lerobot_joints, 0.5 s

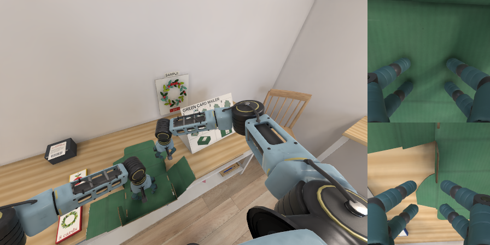R joints 87 35 -106 93 74 -66 -22, 534 -140 914, 23 0 -97, 7 100 1, 30, tips 18 -23 131, 19 23 131, -19 23 131, -19 -23 131. L joints 71 14 -103 83 71 -70 -18, 434 11 818, 2 0 -100, 3 100 0, 46, tips 19 31 131, 19 -31 131, -19 -30 131, -19 30 131. Torso joints 754. Base. Camera 125 -41 1465, 68 -36 -64, -47 -88 0
{"right_j1.pos": 86.9, "right_j2.pos": 35.0, "right_j3.pos": -106.0, "right_j4.pos": 92.8, "right_j5.pos": 73.7, "right_j6.pos": -66.0, "right_j7.pos": -22.4, "right_grip.pos": 27, "right_thumb_x.pos": 18.5, "right_thumb_y.pos": -23.1, "right_thumb_z.pos": 131.0, "right_index_x.pos": 18.6, "right_index_y.pos": 22.8, "right_index_z.pos": 131.4, "right_middle_x.pos": -18.6, "right_middle_y.pos": 22.9, "right_middle_z.pos": 131.0, "right_ring_x.pos": -18.6, "right_ring_y.pos": -22.8, "right_ring_z.pos": 131.1, "left_j1.pos": 70.5, "left_j2.pos": 14.4, "left_j3.pos": -103.0, "left_j4.pos": 83.2, "left_j5.pos": 71.1, "left_j6.pos": -70.3, "left_j7.pos": -17.6, "left_grip.pos": 41, "left_thumb_x.pos": 18.5, "left_thumb_y.pos": 30.5, "left_thumb_z.pos": 131.0, "left_index_x.pos": 18.6, "left_index_y.pos": -31.4, "left_index_z.pos": 131.1, "left_middle_x.pos": -18.6, "left_middle_y.pos": -30.1, "left_middle_z.pos": 130.6, "left_ring_x.pos": -18.6, "left_ring_y.pos": 30.4, "left_ring_z.pos": 131.2, "t1.pos": 754.4, "forward.pos": 0.0, "left.pos": 0.0, "turn_left.pos": 0.0}

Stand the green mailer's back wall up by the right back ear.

{"right_j1.pos": 85.9, "right_j2.pos": 30.0, "right_j3.pos": -106.4, "right_j4.pos": 87.3, "right_j5.pos": 73.4, "right_j6.pos": -65.5, "right_j7.pos": -22.4, "right_grip.pos": 27, "right_thumb_x.pos": 18.5, "right_thumb_y.pos": -23.5, "right_thumb_z.pos": 131.1, "right_index_x.pos": 18.6, "right_index_y.pos": 23.2, "right_index_z.pos": 131.4, "right_middle_x.pos": -18.6, "right_middle_y.pos": 23.1, "right_middle_z.pos": 131.4, "right_ring_x.pos": -18.6, "right_ring_y.pos": -22.9, "right_ring_z.pos": 131.4, "left_j1.pos": 69.7, "left_j2.pos": 14.4, "left_j3.pos": -103.9, "left_j4.pos": 83.0, "left_j5.pos": 69.4, "left_j6.pos": -69.0, "left_j7.pos": -16.6, "left_grip.pos": 57, "left_thumb_x.pos": 18.5, "left_thumb_y.pos": 37.5, "left_thumb_z.pos": 132.2, "left_index_x.pos": 18.6, "left_index_y.pos": -43.3, "left_index_z.pos": 132.3, "left_middle_x.pos": -18.6, "left_middle_y.pos": -30.2, "left_middle_z.pos": 130.5, "left_ring_x.pos": -18.6, "left_ring_y.pos": 30.2, "left_ring_z.pos": 131.4, "t1.pos": 751.1, "forward.pos": 0.0, "left.pos": 0.0, "turn_left.pos": 0.0}
